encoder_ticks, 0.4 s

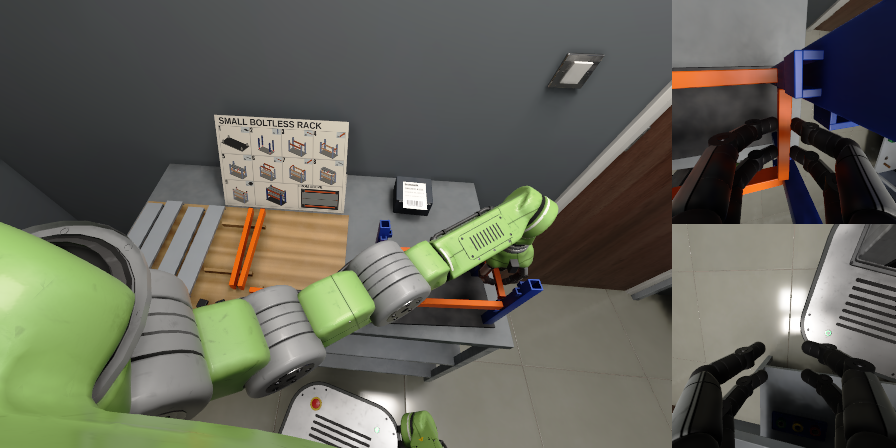R joints -20 -9 -11 53 151 45 95, 158 -221 516, -1 -21 -98, -31 93 -19, 40, tips 18 -28 147, 18 28 147, -18 28 147, -18 -28 147. L joints -42 38 35 20 158 98 -65, 529 -248 963, 5 -23 -97, 24 -94 23, 11, tips 18 13 146, 18 -14 146, -18 -14 147, -18 13 147. Torso joints 789. Base. Head 20 55. Camera 100 23 1625, 54 20 -82, 34 -94 0
1818,1942,1928,2646,3761,2560,3127,40,18,-28,147,18,28,147,-18,28,147,-18,-28,147,1574,2485,2445,2272,3843,3167,1311,11,18,13,146,18,-14,146,-18,-14,147,-18,13,147,789,0,0,2048,2275,2673

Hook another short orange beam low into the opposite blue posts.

1817,1942,1928,2646,3761,2560,3128,40,18,-28,147,18,28,147,-18,28,147,-18,-28,147,1564,2509,2406,2272,3848,3136,1367,0,18,10,145,18,-7,144,-18,-8,144,-18,9,145,789,0,0,2048,2275,2673
